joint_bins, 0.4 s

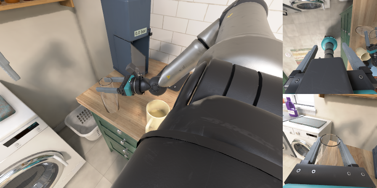R joints 2 99 -53 126 -76 -41 -28, 396 -302 1055, 94 28 -21, 29 -96 0, 52. L joints 117 7 -91 76 -65 98 -110, 398 -50 1233, 0 0 -100, 0 -100 0, 80. Torso joints 338. Camera 54 -68 1389, 38 -59 -71, -84 -55 0

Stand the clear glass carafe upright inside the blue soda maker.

133 146 130 140 137 128 132 127 128 128 128 128 128 128 128 255 128
